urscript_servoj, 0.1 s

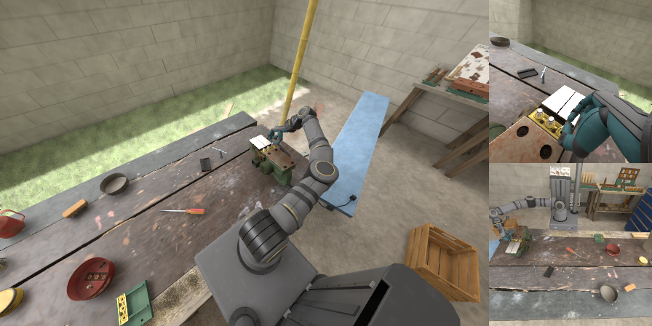R joints 93 88 91 56 -52 82 -29, 386 -381 958, -13 46 -88, 99 0 -14, 1, tips 15 28 90, 15 47 92, 5 37 57. Torso joints 594. Base. Head -38 52. Camera -2 110 1560, 49 -39 -78, -62 -78 0
servoj([1.6269, 1.5433, 1.5850, 0.9716, -0.9119, 1.4239, -0.5059])
rq_move(251)
set_thumb([0.015, 0.028, 0.090])
set_index([0.015, 0.047, 0.092])
set_middle([0.005, 0.037, 0.057])
set_torso([0.594])
set_base([0.000, 0.000, 0.0000])
set_head([-0.6689, 0.8994])

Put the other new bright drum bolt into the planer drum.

servoj([1.6256, 1.5549, 1.5740, 0.9676, -0.9135, 1.4202, -0.5126])
rq_move(255)
set_thumb([0.015, 0.031, 0.089])
set_index([0.016, 0.045, 0.091])
set_head([-0.6675, 0.8993])
